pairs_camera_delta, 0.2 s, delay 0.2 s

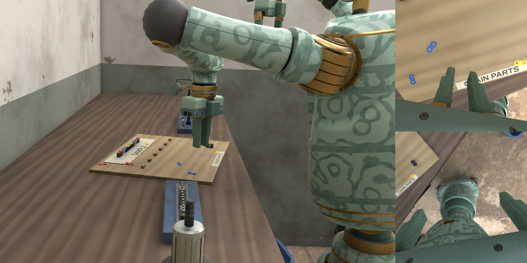R 210 -271 1317, -4 97 23, 59 -16 79, 110. L 8 28 1142, -5 97 22, 68 -13 72, 20. Camera 1205, 5 -97 -23

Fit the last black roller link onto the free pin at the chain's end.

R: position x=+0 y=+0 z=+0 rotation rx=-0.1 ry=+0.0 rz=+0.0 | L: position x=+17 y=-22 z=+95 rotation rx=+1.3 ry=-15.8 rz=-3.8
